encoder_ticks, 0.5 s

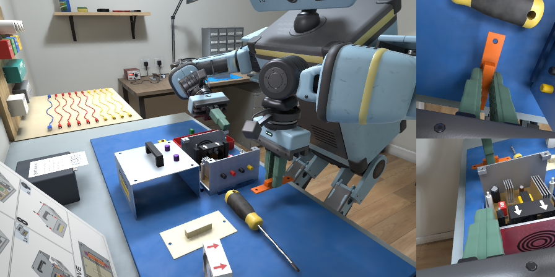R joints 103 48 -82 126 -75 27 -29, 405 9 106, 1 94 -35, 100 0 1, 0. L joints 131 55 -96 123 -83 89 -112, 427 236 66, 0 0 -100, 1 -100 0, 11. Torso joints 357. Base. Camera 768 583 365, -44 -80 -40, -88 48 -1
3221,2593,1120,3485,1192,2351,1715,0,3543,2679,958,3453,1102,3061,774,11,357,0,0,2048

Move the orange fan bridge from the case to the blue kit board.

3224,2590,1112,3480,1186,2360,1720,0,3485,2703,932,3462,1033,3021,760,0,357,0,0,2048
